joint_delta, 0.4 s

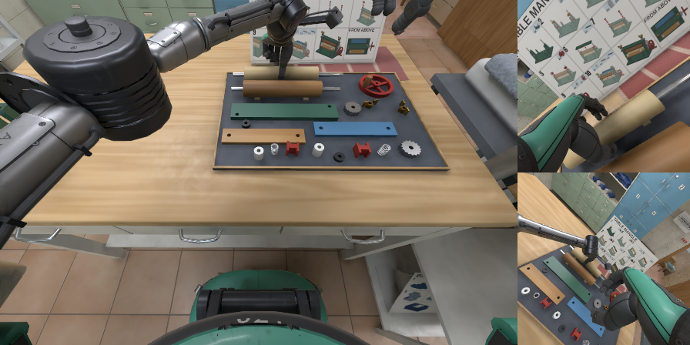R joints 104 57 -52 121 81 -100 49, 469 -169 277, 1 0 -100, 98 19 1, 34, tips 20 24 124, 21 73 126, 4 73 126, -15 134 108, -39 124 85. L joints 102 -8 -93 36 63 -61 51, 727 -64 38, 1 1 -100, -100 1 -1, 53, tips 15 -13 124, 24 -81 126, 6 -81 125, -10 -40 66, -21 -39 60. Torso joints 158. Base. Head 0 46. Camera 179 0 380, 50 0 -86, 0 -100 0

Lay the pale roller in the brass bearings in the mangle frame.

R500500500500500500500499t500500501i501500500m500500500r500499500 L500500499500500500501491t500495500i500505500m500505500r500500500l500500500 B500500500
